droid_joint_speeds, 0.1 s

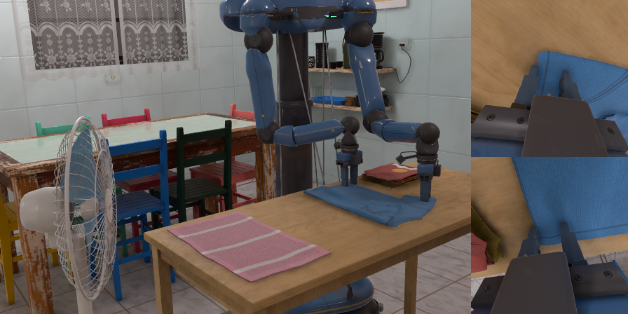R joints -57 -1 103 0 -102 42, 269 76 794, 0 0 -100, 26 -97 0, 34. L joints 2 16 81 0 -98 46, 535 230 795, 0 0 -100, 74 -68 0, 34. Torso joints 688. Base. Camera 2006 -837 1348, -94 25 -22, 26 96 -4

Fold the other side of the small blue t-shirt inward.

[-0.01, 0.00, -0.03, -0.03, 0.02, 0.01, 0.70, -0.01, 0.02, -0.04, -0.01, 0.03, 0.01, 0.71, 0.000, 0.000, 0.000, 0.00]
